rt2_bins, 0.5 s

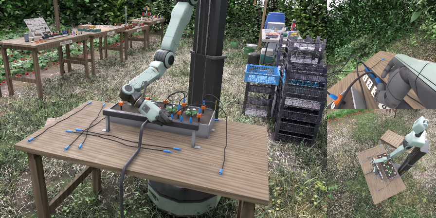R 414 353 903, -82 19 -54, 27 96 -8, 10, tips 23 35 128, 24 75 130, 8 53 81, -14 50 71. Base. Camera 1191 1452 1507, -51 -77 -38, -84 54 3

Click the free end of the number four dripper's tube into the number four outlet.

0 155 122 146 128 128 128 234 128 129 128 128 129 129 128 128 133 129 127 132 128 128 128
